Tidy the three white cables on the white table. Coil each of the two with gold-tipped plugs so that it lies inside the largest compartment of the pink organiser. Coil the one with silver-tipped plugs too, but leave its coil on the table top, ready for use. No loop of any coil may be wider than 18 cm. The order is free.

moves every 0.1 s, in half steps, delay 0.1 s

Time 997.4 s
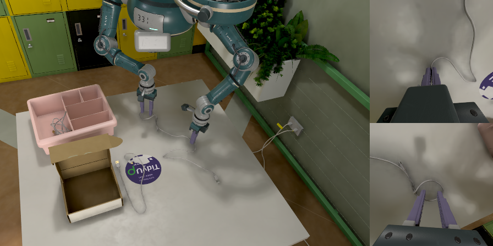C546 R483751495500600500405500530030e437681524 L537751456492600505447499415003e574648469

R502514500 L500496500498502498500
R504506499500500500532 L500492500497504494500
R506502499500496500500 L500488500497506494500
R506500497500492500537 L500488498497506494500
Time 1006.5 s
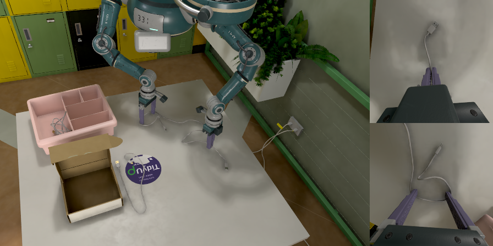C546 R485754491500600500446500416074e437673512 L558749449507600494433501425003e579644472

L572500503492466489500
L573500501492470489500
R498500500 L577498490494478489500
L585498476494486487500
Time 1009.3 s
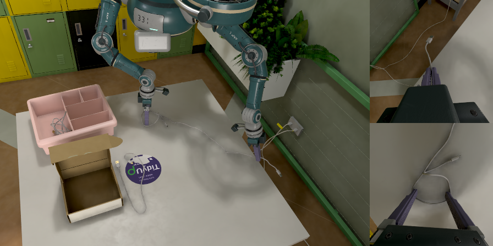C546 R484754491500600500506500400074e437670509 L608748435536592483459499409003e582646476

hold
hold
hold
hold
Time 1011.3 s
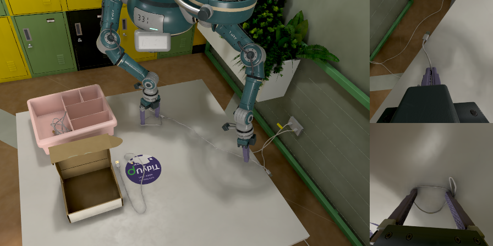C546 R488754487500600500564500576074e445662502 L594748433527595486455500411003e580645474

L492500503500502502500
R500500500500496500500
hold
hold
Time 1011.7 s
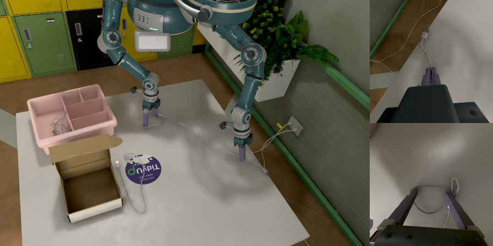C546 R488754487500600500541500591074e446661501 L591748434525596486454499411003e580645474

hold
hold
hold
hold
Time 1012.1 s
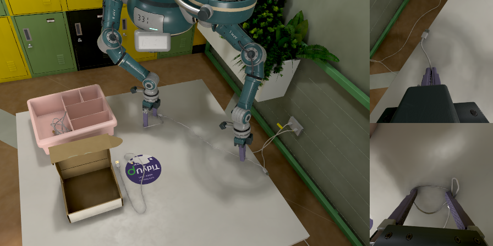C546 R488754487500600500541500591074e446661501 L591748434525596487454499411003e580645474

L504500497
L507500495500500498500
L509500494
L509500496
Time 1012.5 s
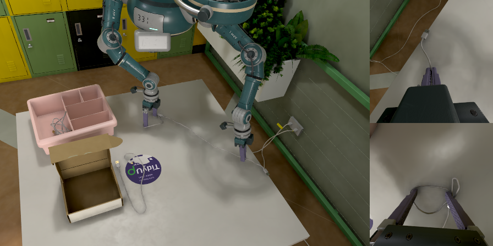C546 R488754487500600500541500591074e446661501 L591748434525596487454500411003e580645474

hold
hold
hold
hold
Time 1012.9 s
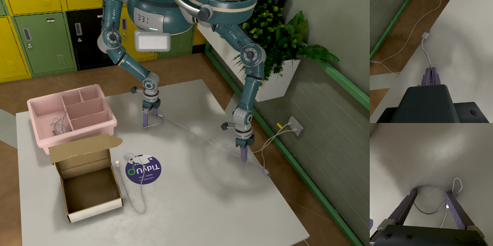C546 R488754487500600500542500591074e446661501 L593748433525596487454500411003e580645474

hold
L504500497498500498500
L508500497
L509500496500500498500
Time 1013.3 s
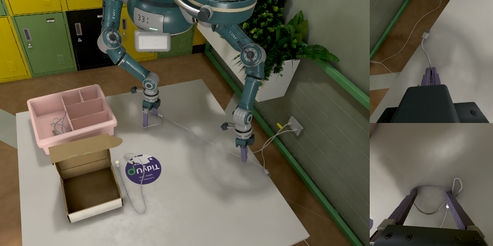C546 R488754487500600500542500591074e446661501 L593748433526596486454499411003e580645474

L509498494
L507498495
hold
hold
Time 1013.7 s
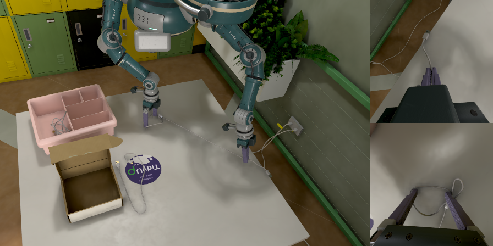C546 R489754486501600500542500591073e446661501 L594748432526595486454500411003e580646474

R496500503500498502500
hold
hold
hold
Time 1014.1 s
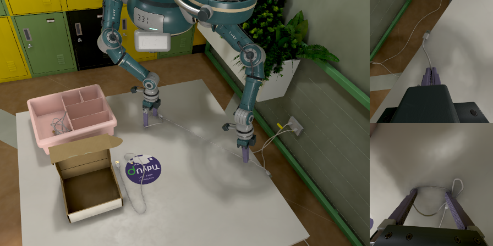C546 R489754487500600500542500591073e446661501 L594748432526595486454500411003e580646474

hold
hold
R498500500500500502500 L515500528498492498500
R498500500500502502500 L531500557498484498500
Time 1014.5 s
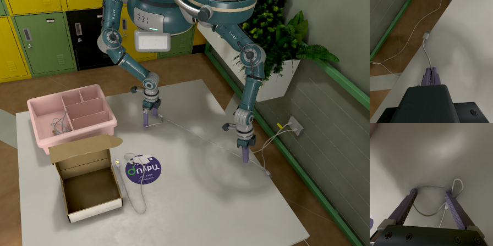C546 R488754487500600500542500591073e446661501 L594748432526595486454500411003e580646474

R501502504500502500500 L537500570500480500500
R498502502500502500500 L535500571500480500500
R498500500500502500500 L534502573500480498500
R500500500500504500490 L532502575500480498500
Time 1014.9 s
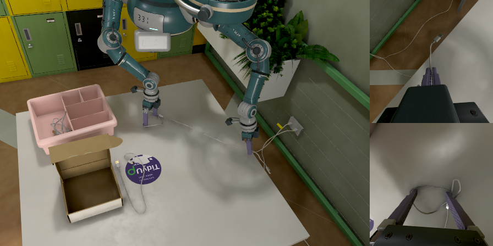C546 R488754487500600500543500590074e446661501 L601748445529595489466499406003e586642479

L528500574500482500500
R500500500500502500490 L525500569502484500500
R502500498500502500500 L514510544502488500500
R504500497500502500490 L503518516
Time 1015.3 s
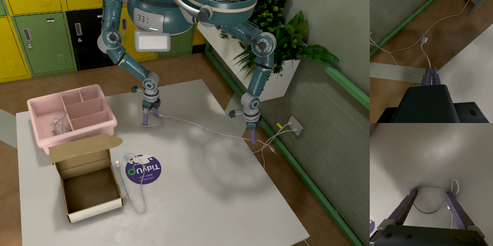C546 R488754487500600500545500589074e446661501 L607748459531595492477499403003e591639485

R506498497500500500490
R508498497500500500490 L500504500
R506498497500500500490
R502492500
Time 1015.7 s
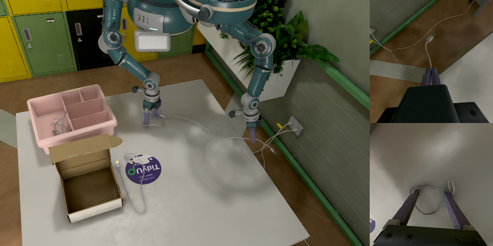C546 R489754486500600500546500589063e447661501 L608750463531595494481500402003e590641485

R498476500500500500494
R498462500e481480487
R500456500e481480487
R502456500
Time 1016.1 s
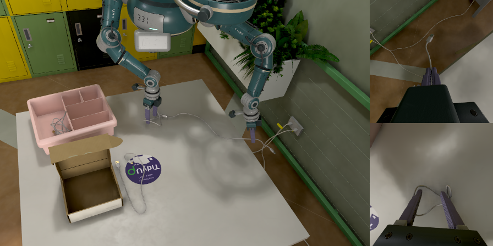C546 R489751486500600500546500589048e445659500 L608750463531595494481500402003e590641485

R500466500
R500478500
R500490500
hold
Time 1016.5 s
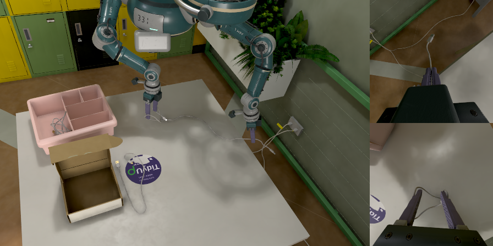C546 R490742486500600500546500589048e442655498 L608750463531595494481500402003e590641485

hold
hold
R500500500
hold
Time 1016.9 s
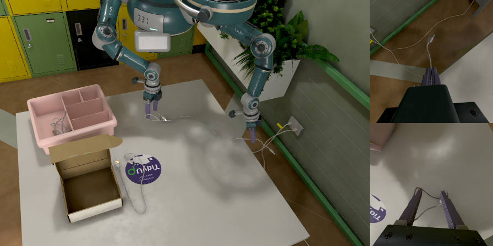C546 R490742486500600500546500589048e442654498 L608750463531595494481500402003e590641485

hold
R502500500500500500486
R504502497500500500490
R507502495500500500490
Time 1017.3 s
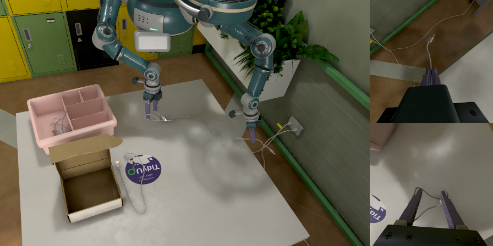C546 R490742486500600500546500589048e442654498 L608750463531595494481500402003e590641485

R511502492500500500490
R513504492500500500490
R515504491500500500490
R513504492500498500484
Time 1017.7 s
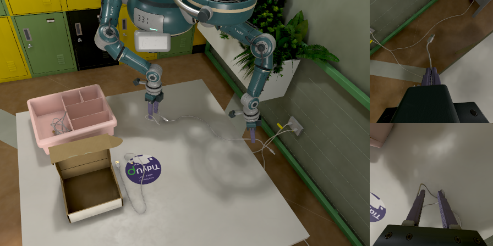C546 R492743485500600500546500589028e445655498 L608750463531595494481500402003e590641485

R511502492
hold
R502498498
R496490499
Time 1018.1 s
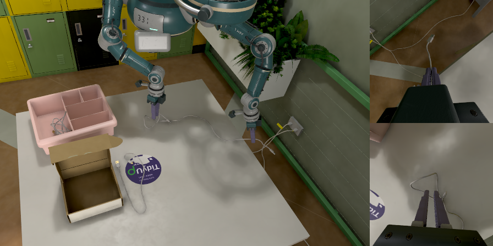C546 R494743483500600500545500589012e448656498 L608750463531595494481500402003e590641485

R491480498
R493484497
R498494498
hold
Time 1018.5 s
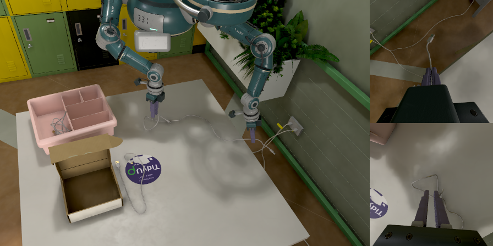C546 R493740483500600500545500589012e446654497 L608750463531595494481500402003e590641485

hold
hold
hold
hold
